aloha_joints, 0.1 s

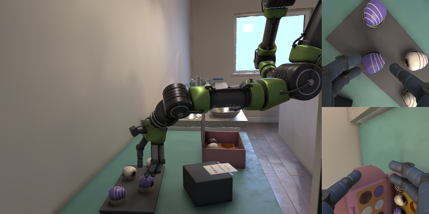R joints -82 -45 121 -94 -96 -83, 309 -196 196, 78 -25 -57, -58 4 -81, 44, tips 0 -31 146, 12 29 147, -12 30 147. L joints 10 16 74 40 -61 100, 660 265 85, 27 7 -96, 58 -81 10, 45, tips 0 31 146, 12 -30 146, -12 -30 147. Torso joints 786. Base. Camera 567 939 394, 6 -98 -18, -100 -5 -4
[0.177, 0.286, 1.289, 0.696, -1.060, 1.749, 0.35, 0.000, 0.031, 0.146, 0.012, -0.030, 0.146, -0.012, -0.030, 0.147, -1.438, -0.787, 2.112, -1.634, -1.671, -1.446, 0.35, 0.000, -0.031, 0.146, 0.012, 0.029, 0.147, -0.012, 0.030, 0.147, 0.786, 0.000, 0.000, 0.000]

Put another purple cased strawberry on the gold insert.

[0.173, 0.285, 1.260, 0.705, -1.034, 1.730, 0.42, 0.000, 0.036, 0.146, 0.012, -0.034, 0.146, -0.012, -0.034, 0.147, -1.439, -0.787, 2.112, -1.634, -1.672, -1.446, 0.35, 0.000, -0.032, 0.146, 0.012, 0.030, 0.146, -0.012, 0.030, 0.147, 0.786, 0.000, 0.000, 0.000]
